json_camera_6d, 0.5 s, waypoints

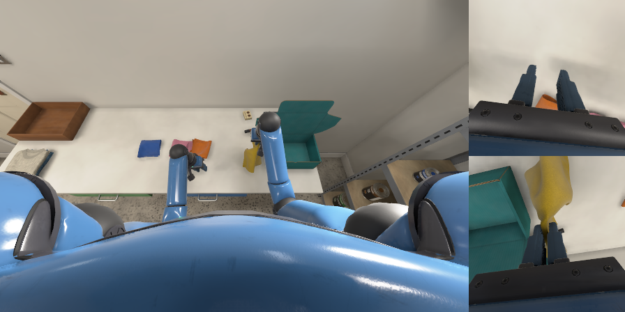R 118 -69 760, -1 21 98, -100 0 -1, 10. L -180 71 862, 25 38 89, -97 11 22, 34. Base. Head 0 63. Camera 872, 0 -46 -89
{"right": {"position": [0.118, -0.069, 0.760], "rotation": [-0.001, 0.978, -0.210, -1.000, -0.003, -0.008], "gripper": 0.010}, "left": {"position": [-0.180, 0.071, 0.862], "rotation": [0.013, 0.919, -0.395, -0.969, 0.108, 0.220], "gripper": 0.034}, "base": [0.000, 0.000, 0.000], "head": [0.000, 1.098]}

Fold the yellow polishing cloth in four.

{"right": {"position": [0.175, -0.091, 0.762], "rotation": [0.002, 0.982, -0.186, -1.000, 0.002, -0.002], "gripper": 0.005}, "left": {"position": [-0.180, 0.071, 0.862], "rotation": [0.013, 0.919, -0.395, -0.970, 0.108, 0.220], "gripper": 0.034}, "base": [0.000, 0.000, 0.000], "head": [0.000, 1.098]}
